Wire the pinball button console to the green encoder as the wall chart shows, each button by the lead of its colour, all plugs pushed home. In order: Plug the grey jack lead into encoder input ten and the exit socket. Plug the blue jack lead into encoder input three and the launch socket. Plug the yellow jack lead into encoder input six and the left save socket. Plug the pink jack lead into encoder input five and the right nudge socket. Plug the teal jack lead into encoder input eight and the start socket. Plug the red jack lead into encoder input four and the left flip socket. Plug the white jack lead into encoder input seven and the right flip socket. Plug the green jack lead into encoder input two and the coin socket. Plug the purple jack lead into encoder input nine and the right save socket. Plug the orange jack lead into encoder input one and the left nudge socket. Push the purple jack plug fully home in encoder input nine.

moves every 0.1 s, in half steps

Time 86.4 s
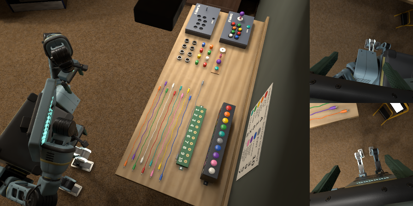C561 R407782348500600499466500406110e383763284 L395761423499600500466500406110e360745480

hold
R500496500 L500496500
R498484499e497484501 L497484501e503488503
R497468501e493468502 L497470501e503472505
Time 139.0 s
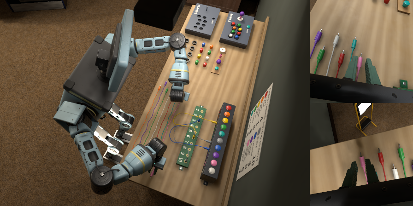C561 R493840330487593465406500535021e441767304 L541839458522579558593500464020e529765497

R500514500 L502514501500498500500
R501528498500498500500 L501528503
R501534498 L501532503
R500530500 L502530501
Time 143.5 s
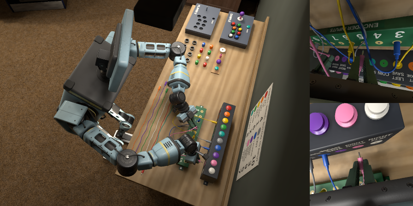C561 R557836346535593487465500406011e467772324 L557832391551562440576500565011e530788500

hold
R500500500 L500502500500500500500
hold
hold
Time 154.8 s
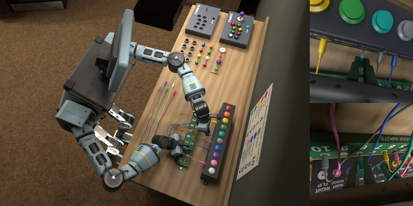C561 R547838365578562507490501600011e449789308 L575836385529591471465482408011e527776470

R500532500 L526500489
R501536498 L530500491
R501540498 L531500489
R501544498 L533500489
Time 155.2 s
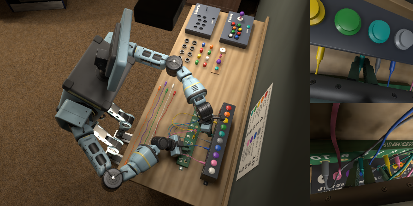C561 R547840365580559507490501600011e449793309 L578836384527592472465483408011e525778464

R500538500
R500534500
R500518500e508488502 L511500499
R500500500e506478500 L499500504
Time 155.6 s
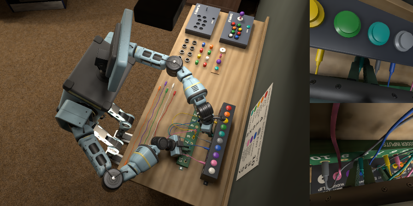C561 R547840365580560507490501600011e448793309 L578836383528592472465482408011e525778464

R500496500 L496500505
hold
L497500503
hold
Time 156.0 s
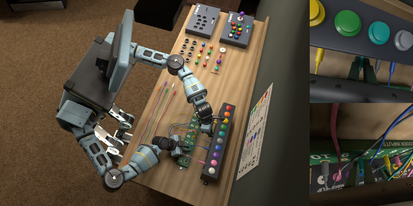C561 R547840365578562507490501600011e449791309 L578837383529591471465482408011e526777467

R501496498500500500510 L497500503502500501510
R500496500500500500509 L497500503502500501509
hold
hold
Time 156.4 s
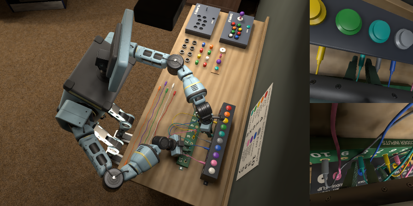C561 R547840365578562507490501600020e449791309 L578836384529591472465483408020e526777467

R496498499 L499496502
R478480497 L491472508
R456458495 L482448517500496500500
R438450491494496506500 L472444537500486500500
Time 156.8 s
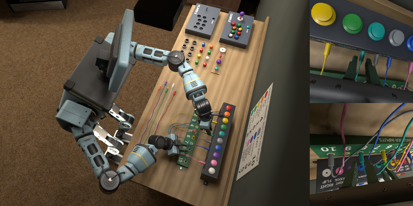C561 R541834364578562507490501599020e445789306 L575829387530591472467483407020e527773470

R433456487489490515500e464444474 L466458554502474501500
R442472486485486522500e472440481 L466474563503468503500
R453488483482484526500 L466488561503466503500
R459496483482482526500 L466494561504464501500e501466538
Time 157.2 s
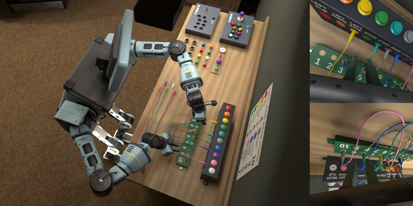C561 R530828361568573507480509598020e439778302 L568824398534592481487484402020e529765482

R459498483481482528500 L464496560504464501500
R461498484479482527500 L464494560503464503500
R462500482480484525500 L466498561503464503500
R464498482482484526500 L466496561504464501500
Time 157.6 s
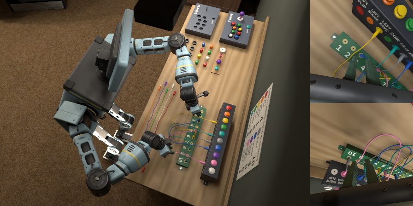C561 R520828356550587502463519591020e438771302 L560823413536593495518487402020e528760490

R462498482481482528500 L464498560505464504500
R462498480481482528500 L464500560505464504500
R462500480480484525500 L463504560504464501500
R462500482480484525500 L463506558504466501500
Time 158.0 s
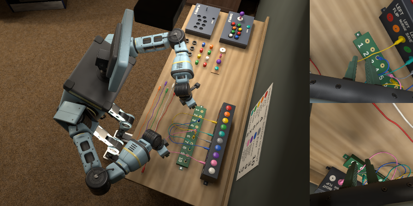C561 R513828353534594495449523583020e438766302 L552823425535594506541491409020e528758497

R462502482481484528500e510478509 L464508560503464503500e498498514
R462502480481484528500e510478509 L463514560503464503500e496492526
R463506478480482525500e510484509 L462518561503466503500e497500529
R465506479480482525500 L463520560504466501500e498504527
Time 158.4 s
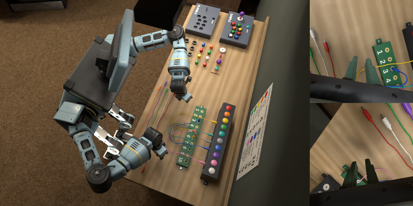C561 R503829347514597482432523570020e440762304 L543826440529594519566494425020e527757504

R462510480481484528500 L463530560506464502500
R463510478482484526500 L463532558503464503500
R463514478480484525500 L463538560503464503500
R463516478480484525500 L462538561504464501500
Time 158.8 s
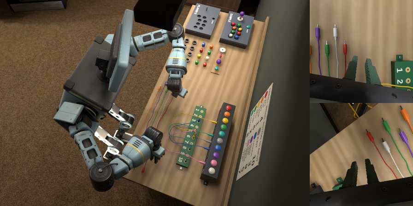C561 R495831343498595468420518558020e443761306 L535834453521593529584498446020e527760510

R464518480482484526500 L463536558504466501500
R464522480482484526500 L469532547503472503500
R463524478480482525500 L474526536503478503500
R463524478479482527500 L485512521502488501500
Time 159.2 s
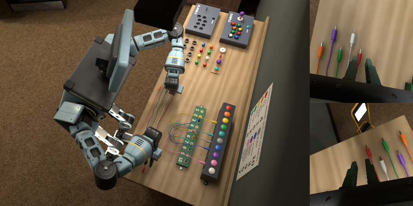C561 R487836338486587453411509544020e446762308 L528840463514593535593500464020e527764516

R465520479482484526500
R472518481483486522500 L500500500
R479514487486490517500
R487508494
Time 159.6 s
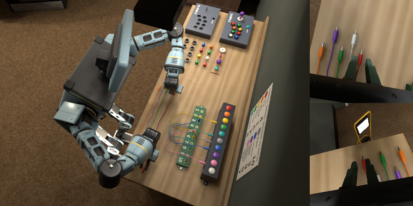C561 R481839334478579442406500535020e450764310 L528840463514593535593500464020e527764516

R496502499499498502500
hold
R500500500500500500500
R500502500 L500502500
R500514500 L499514502e501500496
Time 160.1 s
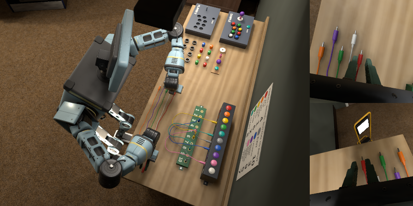C561 R481839334478579442406500535020e450764310 L528840463514593535593500464020e527764516

R498528499500498500500e507508504 L499528502500498500500
R498532499500496500500 L500534500
R500530500 L500532500
R500526500 L499526502
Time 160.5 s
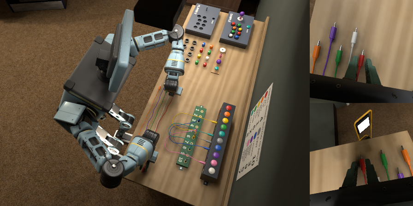C561 R481846334479579442406500533020e452766311 L528847463513593535594500465020e527767515

R500520500 L500518500
R499510502 L500510500
hold
hold
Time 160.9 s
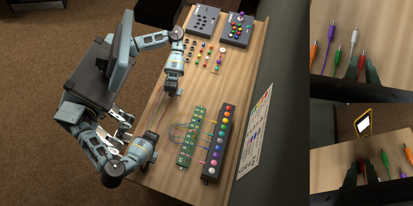C561 R481848334479578442406500533020e453768311 L528848463514593535594500465020e528768515

R500502500500500500480 L500504500500500500480
hold
L504504499498500499500
hold
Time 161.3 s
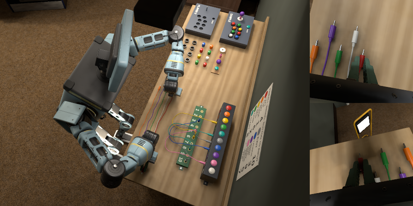C561 R480848334479578441406500533011e453768311 L528848463513593536594500465011e528768515

hold
hold
R507474513506504494500 L499478489500508500500
R513444525513510485500 L496450478500516500500
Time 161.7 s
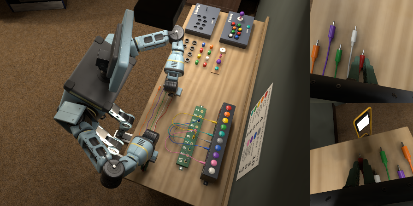C561 R481846335480580443406501534010e452767311 L528847463514593535593500463011e528768514

R520428536517514480500 L499430470500522500500
R528430544520514477500 L504428468500528500500e494456486
R543444551520516475500 L518442468500532500500e494460486
R553464552520518475500 L532460470500534500500
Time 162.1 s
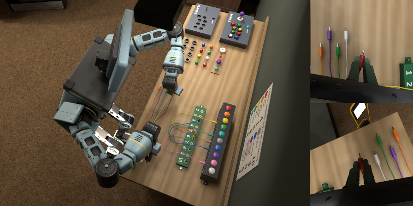C561 R488832345489590457412511545010e448760310 L529832456521593531583500444011e527759512

R562480551522516476500 L544476474502532501500
R566488552522516476500e519500514 L550484474500532500500
R566492552520516475500e522498517 L552488474500532500500
R567490554521516473500 L551490476500534500500
